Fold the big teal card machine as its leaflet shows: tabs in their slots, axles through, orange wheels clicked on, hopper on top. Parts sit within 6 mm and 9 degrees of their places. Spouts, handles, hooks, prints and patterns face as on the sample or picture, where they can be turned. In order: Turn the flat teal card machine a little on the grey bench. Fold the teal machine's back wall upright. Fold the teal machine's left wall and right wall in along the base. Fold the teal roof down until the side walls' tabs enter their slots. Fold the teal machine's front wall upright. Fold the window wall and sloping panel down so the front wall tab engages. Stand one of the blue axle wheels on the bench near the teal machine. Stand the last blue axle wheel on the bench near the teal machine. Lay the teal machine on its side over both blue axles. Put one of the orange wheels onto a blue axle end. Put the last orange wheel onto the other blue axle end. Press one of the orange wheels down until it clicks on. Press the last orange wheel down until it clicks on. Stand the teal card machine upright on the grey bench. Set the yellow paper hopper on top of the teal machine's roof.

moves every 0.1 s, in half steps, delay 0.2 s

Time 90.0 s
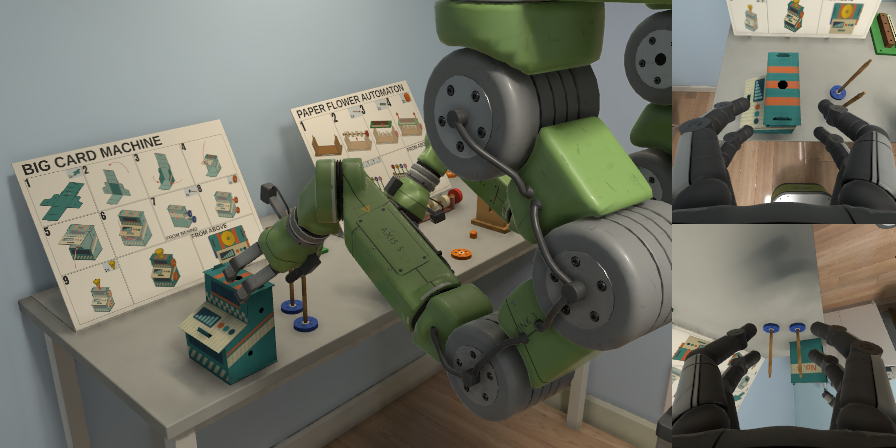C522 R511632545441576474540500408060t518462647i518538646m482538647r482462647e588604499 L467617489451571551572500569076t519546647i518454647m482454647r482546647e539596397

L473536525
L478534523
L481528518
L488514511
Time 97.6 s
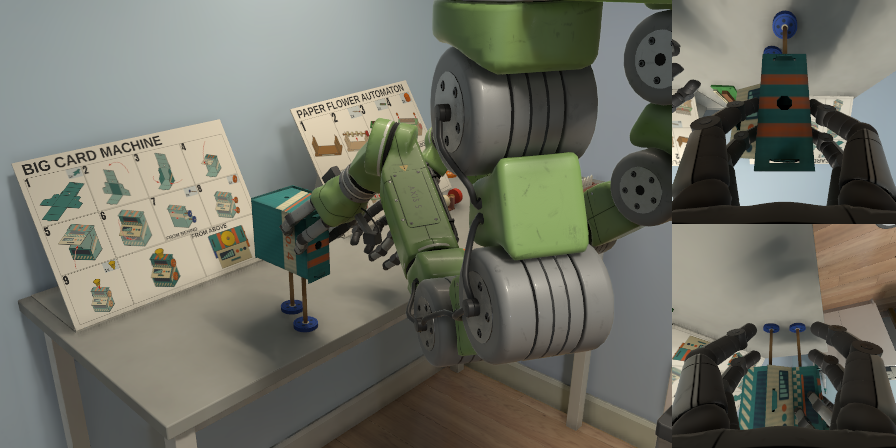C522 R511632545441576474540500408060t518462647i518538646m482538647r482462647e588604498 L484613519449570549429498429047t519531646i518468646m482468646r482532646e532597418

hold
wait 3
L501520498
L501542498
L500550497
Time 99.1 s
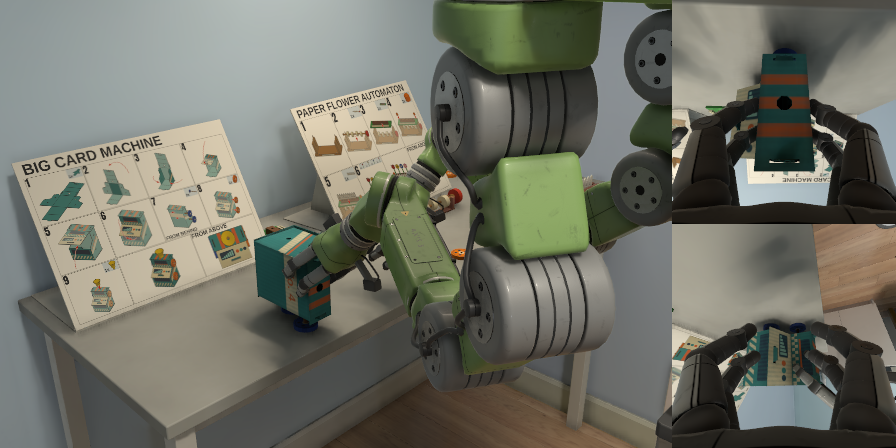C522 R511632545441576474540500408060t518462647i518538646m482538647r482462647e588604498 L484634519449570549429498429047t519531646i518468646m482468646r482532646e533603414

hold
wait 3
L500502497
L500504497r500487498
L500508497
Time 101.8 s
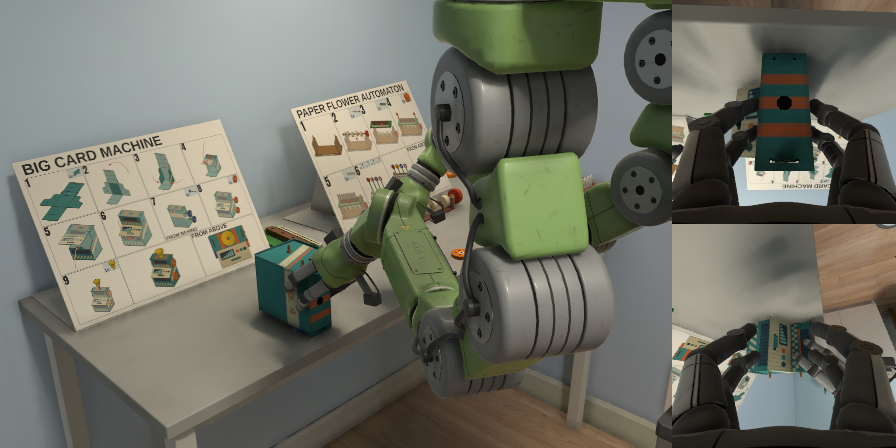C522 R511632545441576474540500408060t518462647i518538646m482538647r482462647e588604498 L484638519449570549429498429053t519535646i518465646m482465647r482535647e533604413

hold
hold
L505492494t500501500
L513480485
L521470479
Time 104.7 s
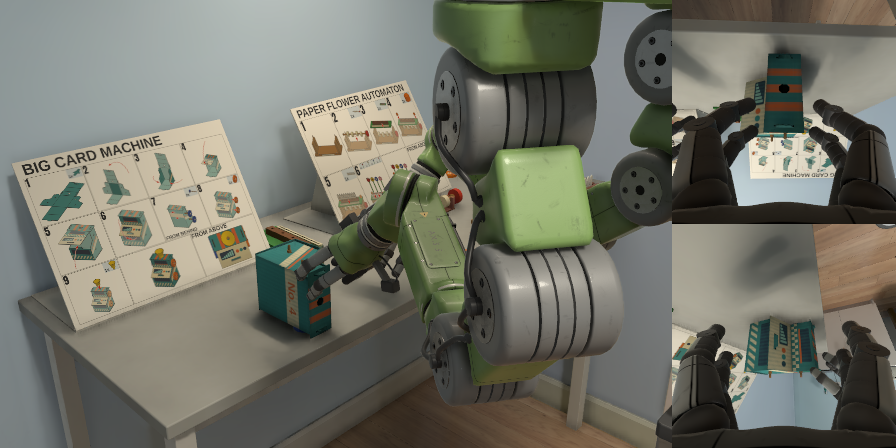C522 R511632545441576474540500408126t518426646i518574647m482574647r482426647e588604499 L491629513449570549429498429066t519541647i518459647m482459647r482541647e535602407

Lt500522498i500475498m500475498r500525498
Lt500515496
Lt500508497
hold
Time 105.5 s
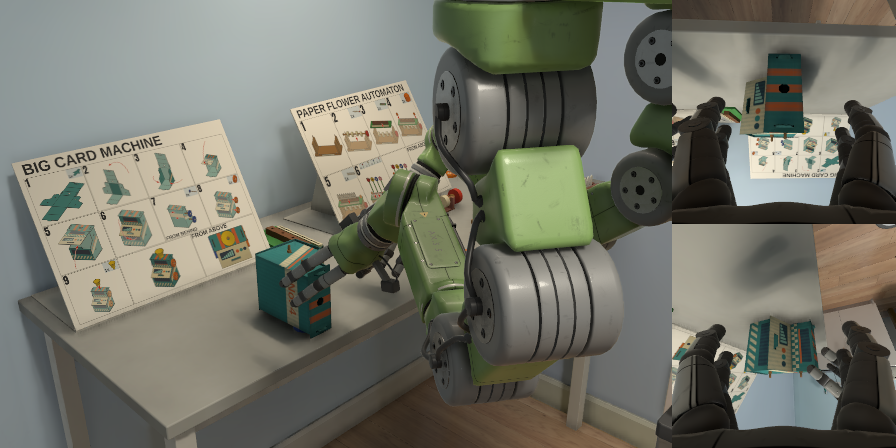C522 R511632545441576474540500408126t518426646i518574647m482574647r482426647e588604499 L491629513449570549429498429126t519575646i518426647m482426647r482574647e535602407

R505466504496520478500t500512500i500489500m500489500 L502472467491500489500i500511499m500511499r500489499
R508472509492530467500t500509499i500490499m500490499r500510499e476478516 L502484446483500480500t500492499i500510499m500510499r500491499
R509482513490536462500t500505499i500490499m500490499r500510499 L502500430477500475500t500494499i500511499m500510499r500490499
R510494519493540462500t500504500i500489500m500490500r500510500 L506512426474500472500t500495500i500512500m500512500r500489500
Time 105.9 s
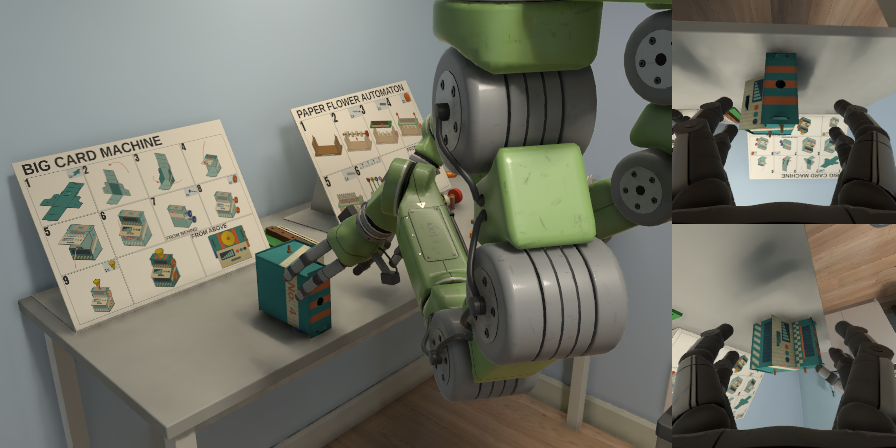C522 R512627546448582478530493405108t518439647i518562647m482563647r482437647e585600501 L491625508453575546429498430109t519562647i518437647m482437647r482563647e535599406

R511502520495542464500t500505500i500488500m500489500r500511500 L512520425471500472500t500495500i500513500m500513500r500488500
R513502522496544465500t500506500i500488498m500488499r500512499 L517520425471500472500t500494500i500513497m500513498r500488499
R513502522499544465500t500508500i500488494m500489496r500511496 L523520427471500469500t500492500i500513492m500512493r500488495
R513500522502546464500t500508500i500487488m500488490r500512490 L526518427471498469500t500492500i500513486m500513487r500488489e499494502
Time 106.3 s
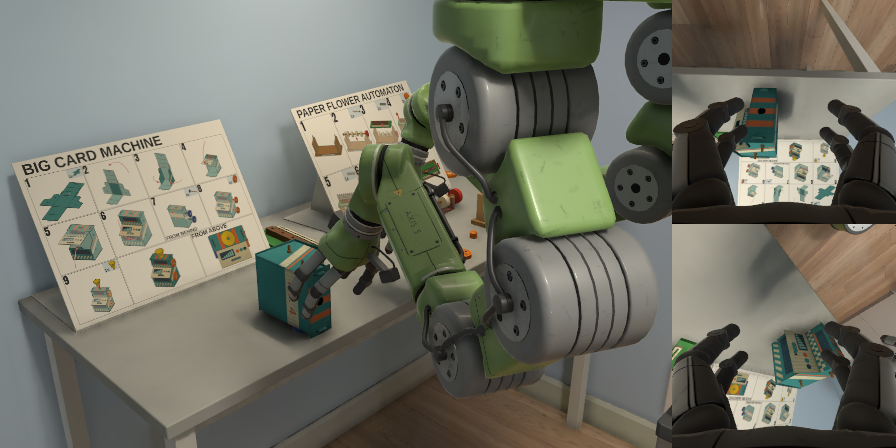C522 R515627551466593485497483401089t518445647i518549647m482550647r482449647e580595503 L493628492469590530429499430088t519555647i518451646m482451646r482550647e535595403

R511500520505546467500t500509499i500491489m500488486r500512486 L526518430472500471500t500492499i500505493m500507491r500488486
R510500522506546468500t500508495i500496493m500496493r500505493 L524518433473500474500t500491495i500504493m500504493r500496493
R510500519508540472500t500509492i500498495m500497494r500504494 L518516442477500478500t500491491i500502496m500502495r500497494
R508500515508532478500t500509489m500499497r500501497 L514514454483500483500t500490488
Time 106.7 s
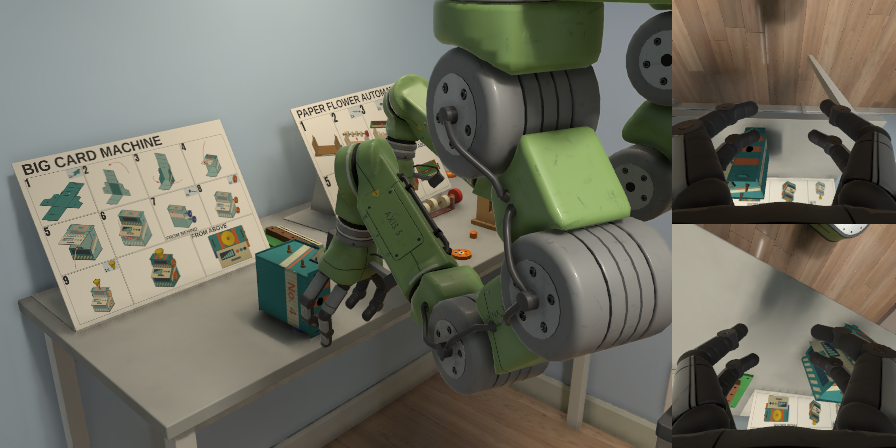C522 R518627556487599494461489409063t518455646i518534635m482534635r482466635e574589506 L499633477489599511428500430064t519545646i518465635m482465635r482534635e536592402

R506500508506520487500t500505494 L509508468489500488500t500495493m500501498
R504500501502510494500t500503495 Lt500497495
R503500500501502498500t500503496 Lt500498496
R501498498t500503500i500497499m500497499r500503499 L501500498t500498501i500504499m500504499r500496499
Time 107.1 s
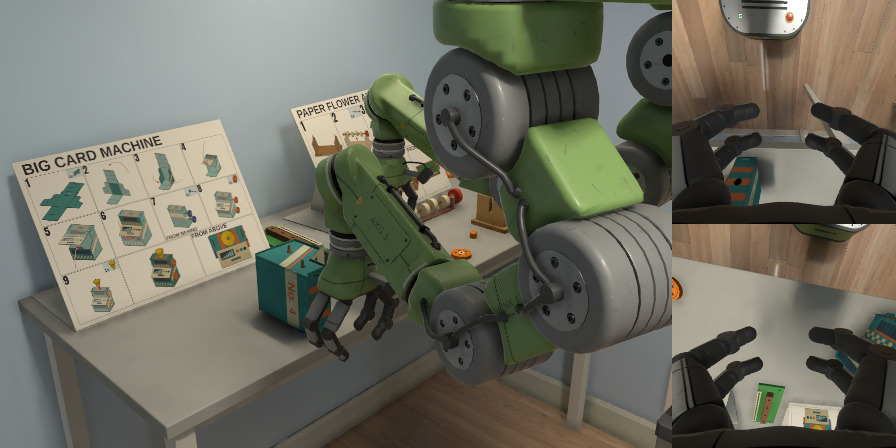C522 R520628559500600499442500419052t518465636i518533632m482532632r482467632e571586506 L501635468500600501428500430051t519535635i518468631m482467631r482532631e536589401

Rt500503501i500493498m500493498r500507498 Lt500501501i500500501m500500501r500500501
Rt500500499i500501500m500501500r500499500 Lt500499500i500501500m500501500r500499500
Rt500500497i500502501r500498501 Lt500499497i500498500m500498500r500502500
Rm500504501r500496501 Li500499500m500499500r500501500 B502497500
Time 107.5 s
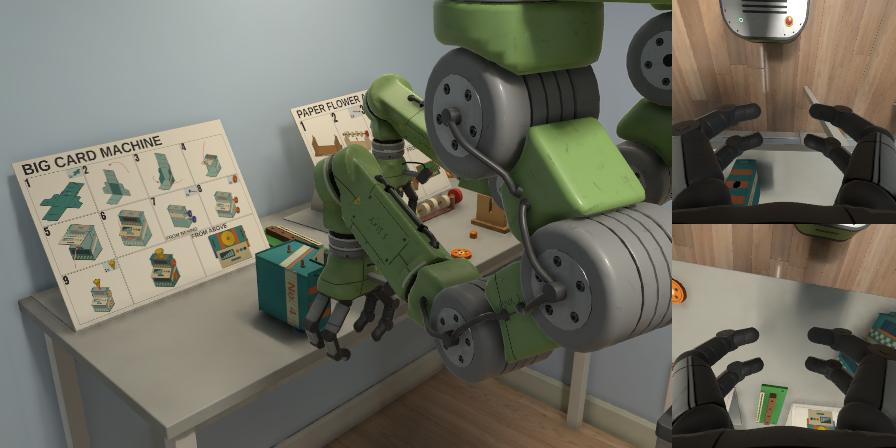C522 R520628560500600500442500419045t518468635i518529630m482529630r482471630e571586506 L501635468500600500428500430049t519534634i518469631m482469631r482531631e536589401

L501500498 B504491500
Rt500500499 B508484500
B511477500
B514470499
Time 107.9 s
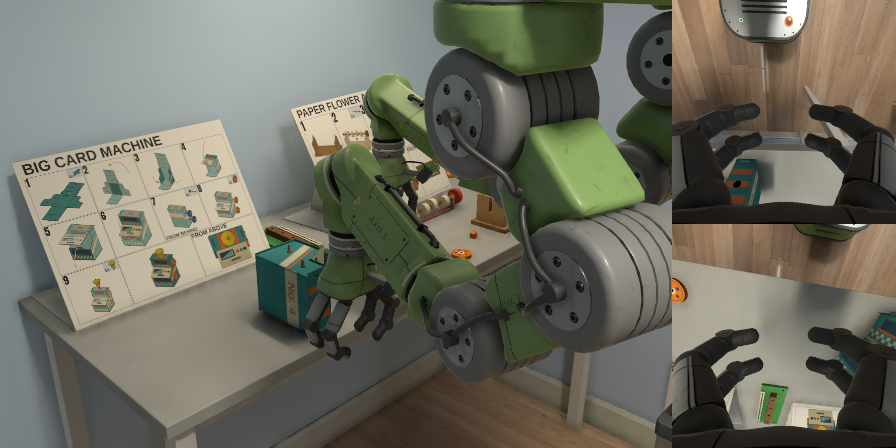C522 R520627561501600500442500419048t518468632i518532632m482532631r482468631e572586510 L502635470500600501428501430048t519532631i518468631m482468631r482532631e537589405

B516464499
B519459499
B522455500
B524450500
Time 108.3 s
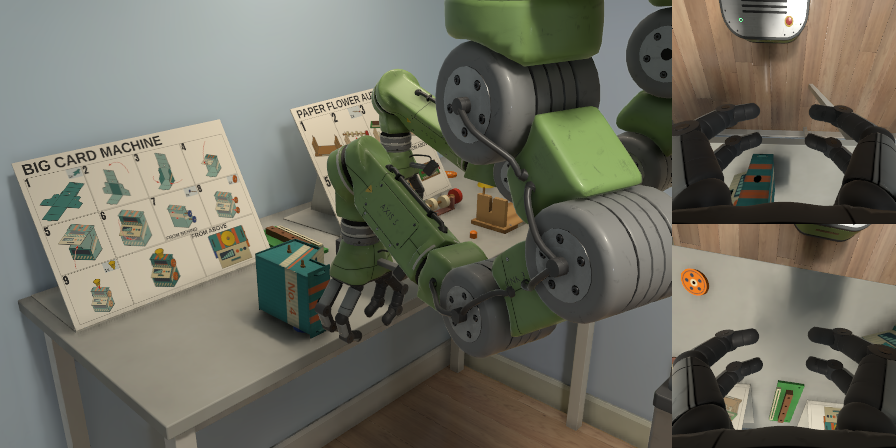C522 R526628576501600500442500419048t518468631i518532632m482532631r482467631e578586525 L507635485500600500428500430049t519532631i518468631m482468631r482532631e543589420

B526445499
B527441499
B529438499
B530437499
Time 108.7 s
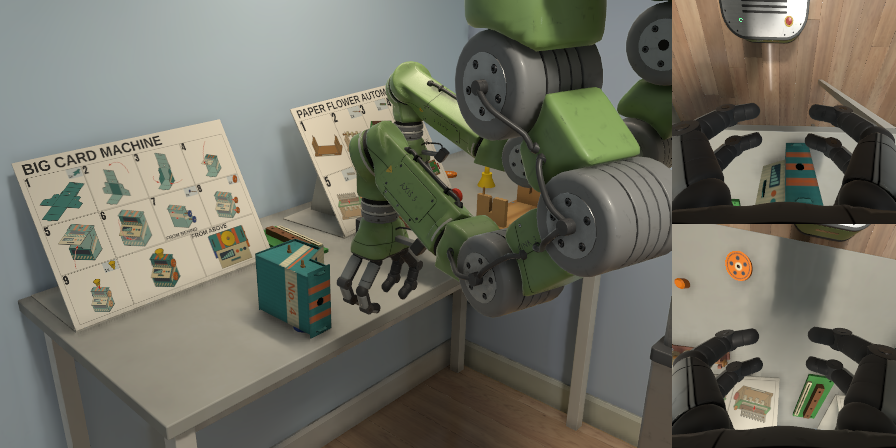C522 R535628598501600500442500419048t518468631i518532632m482532631r482467631e587586549 L516635507500600501428501430049t519532631i518468631m482468631r482532631e552589444

B531435499
B531433499
B531434499
B531435499
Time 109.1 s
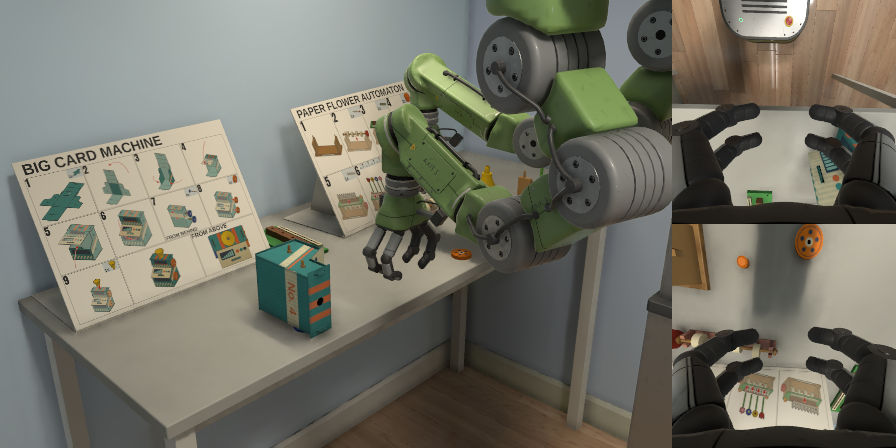C522 R546628627500600500441500419048t518468631i518532632m482532631r482467631e599586578 L527635536500600500428500431049t519532631i518468631m482468631r482532631e563589473

B531436499
B530436499
B528439499
B527442499
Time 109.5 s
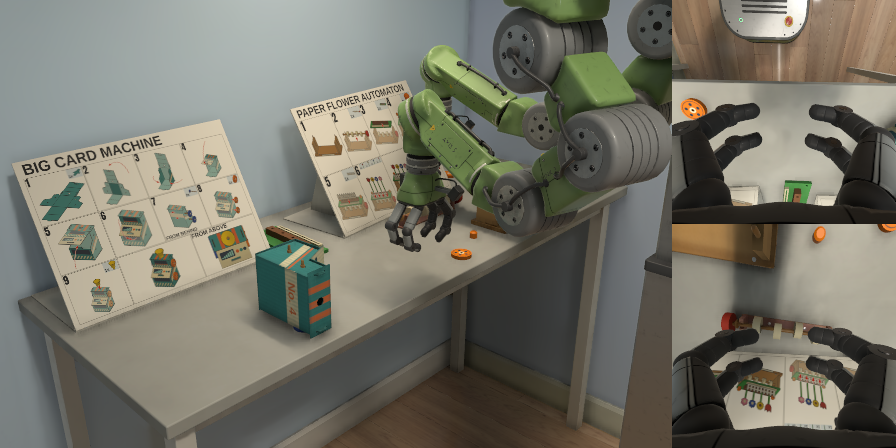C522 R558628657500600500441500419048t518468631i518532632m482532631r482467631e610586606 L538635566500600500428500431049t519532631i518468631m482468631r482532631e573589502

B526446499
B523451499
R498498496 B521456500
B518462500
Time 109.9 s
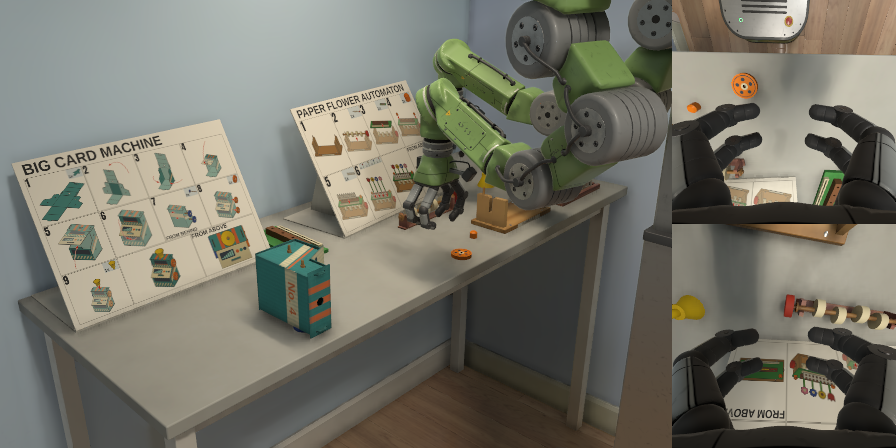C522 R568628682500600500441500419048t518468631i518532632m482532631r482467631e619586631 L548635591500600500428500431049t519532631i518468631m482468631r482532631e583589526

B516467500
B513473499
B510479499
B507485500
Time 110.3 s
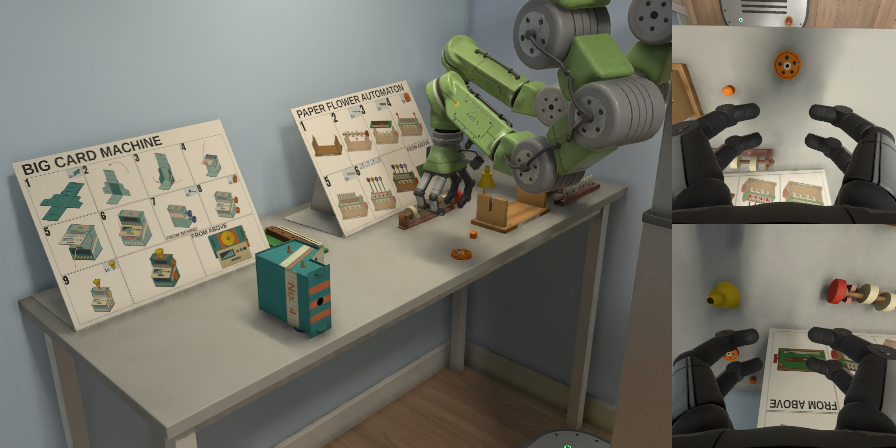C522 R574628699500600500441500419048t518468631i518532632m482532631r482467631e625586646 L554635607500600500428500431049t519532631i518468631m482468631r482532631e589589541

B504492500
hold
hold
hold
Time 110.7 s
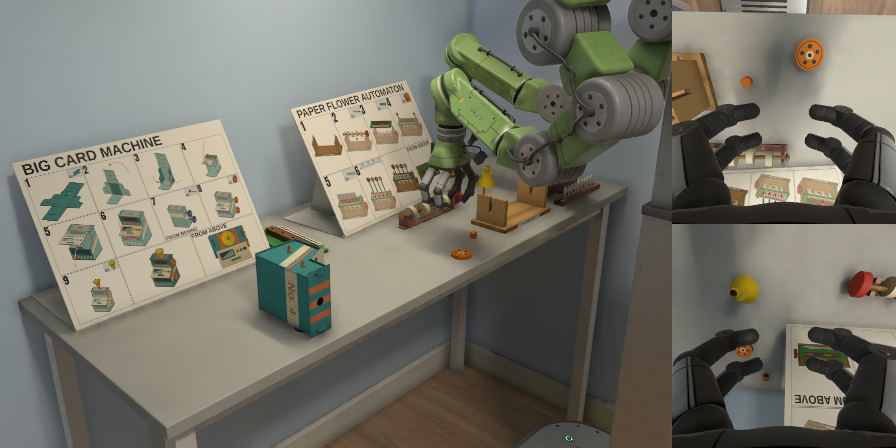C522 R577628705500600499441500419048t518468631i518532632m482532631r482467631e627586650 L557635613500600500427500431049t519532631i518468631m482468631r482532631e590589545

hold
hold
hold
R511488515 L501484496
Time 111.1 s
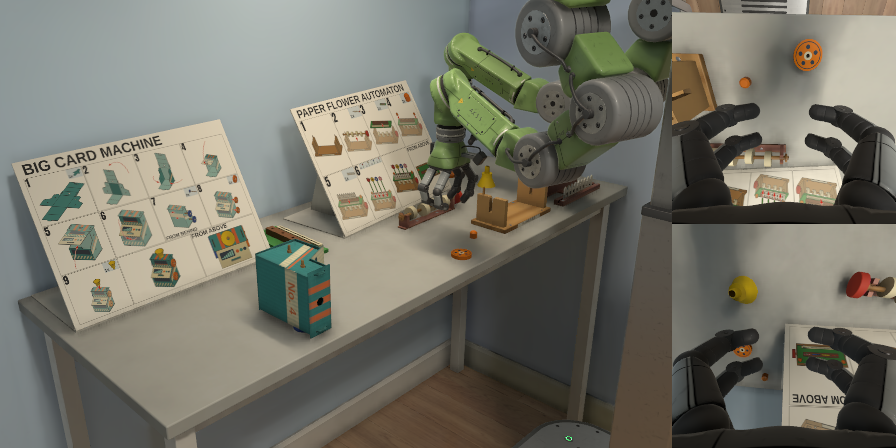C522 R576628704500600500441500419048t518468631i518532632m482532631r482467631e627586650 L556635612500600500427500431049t519532631i518468631m482468631r482532631e590589545

R518480531 L503472487e501496498
R525502553 L508492470
R529534570500498500500 L508522454500498500500
R519548582 L509536444
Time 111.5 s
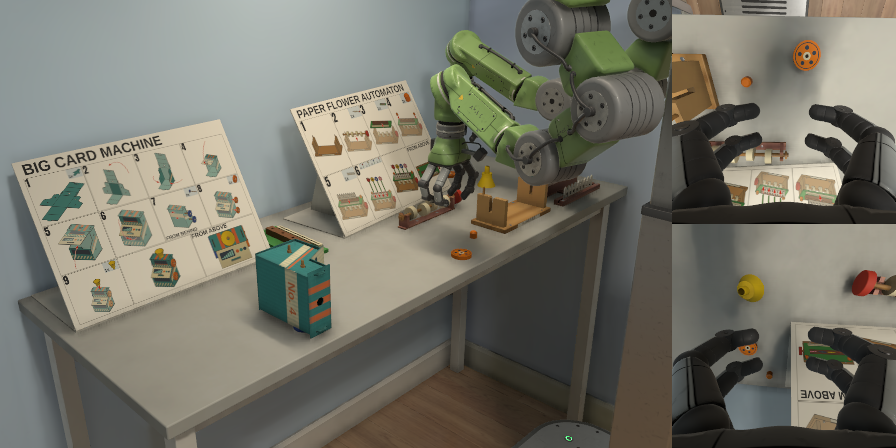C522 R578626709500600500441500419048t518468631i518532632m482532631r482467631e627585654 L556632611500600501427500431049t519532631i518468631m482468631r482532631e591589543

R503552585 L507540446
R490556576 L507542458499498502500
R485558561503498503500 L505544473
R489552538 L502536486
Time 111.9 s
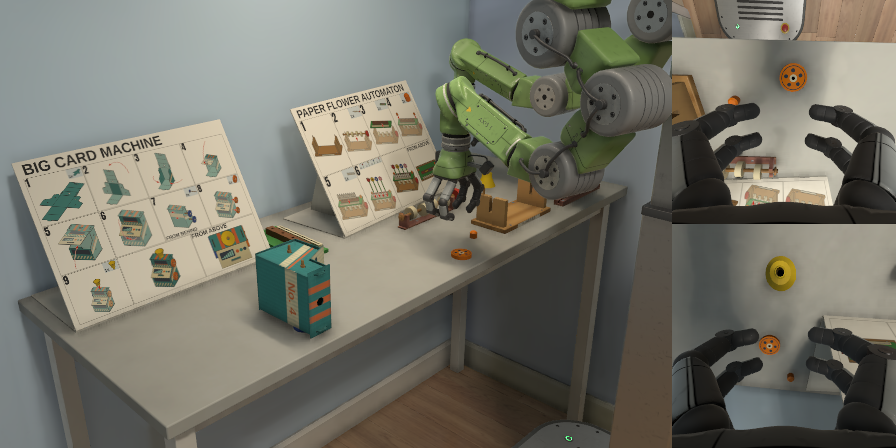C522 R581637726501600498441499419049t518468631i518532632m482532631r482467631e624583666 L558640600500600500428500430049t519532631i518468631m482468631r482532631e597593534

R496542517 L501526493
R499524504 L500514497
hold
hold
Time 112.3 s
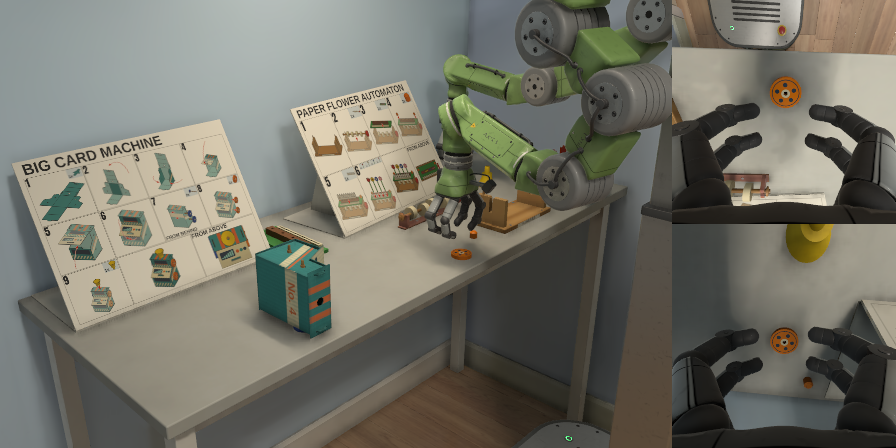C522 R579647733500600499442499418049t518468631i518532632m482532631r482467631e623581670 L558647598500600500429499430049t519532631i518468631m482468631r482532631e598596532

hold
hold
hold
hold
R498516496501500498500 L502516494
